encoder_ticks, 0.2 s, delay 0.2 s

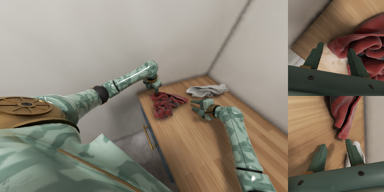R joints 42 7 -29 72 68 -67 -110, 620 -15 850, 43 65 -63, 34 53 78, 40. L joints 49 33 -38 89 81 -115 65, 568 261 872, 24 -2 -97, -6 -100 0, 52. Torso joints 322. Base. Head 34 49. Camera 137 44 1355, 55 37 -75, 56 -83 0
2527,2124,1718,2866,2823,1291,801,40,2610,2419,1621,3065,2964,742,2789,52,322,0,0,2048,2438,2601

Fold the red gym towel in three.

2551,2095,1711,2797,2818,1323,760,40,2594,2417,1623,3052,2930,781,2764,52,322,0,0,2048,2436,2601
